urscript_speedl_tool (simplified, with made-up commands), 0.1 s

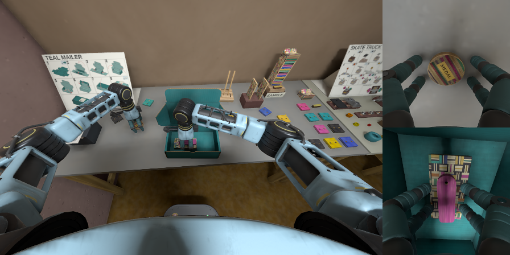R -23 550 306, 0 100 0, -7 0 100, 41, tips 19 -29 131, 19 29 131, -19 29 131, -19 -29 131. L -297 571 430, 0 100 0, -34 0 94, 68, tips 19 42 131, 19 -42 131, -19 -42 131, -19 42 131. Base. Head 0 54. Camera 1405, 0 81 58, 100 0 0

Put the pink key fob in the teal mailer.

right: speedl(in_tool([0.005, -0.006, -0.108, 0.00, 0.00, 0.00]), a=5)
right: rq_move(156)
right: set_thumb([0.000, -0.020, 0.000])
right: set_index([0.000, 0.022, 0.005])
right: set_middle([0.000, 0.019, 0.005])
right: set_ring([0.000, -0.021, -0.001])
left: speedl(in_tool([0.000, 0.000, 0.000, 0.00, 0.00, 0.00]), a=5)
left: rq_move(105)
left: set_thumb([0.000, -0.035, 0.001])
left: set_index([0.000, 0.026, 0.000])
left: set_middle([0.000, 0.031, 0.000])
left: set_ring([0.000, -0.033, 0.000])
set_base([0.000, 0.000, 0.00])
set_head([0.00, 0.00])
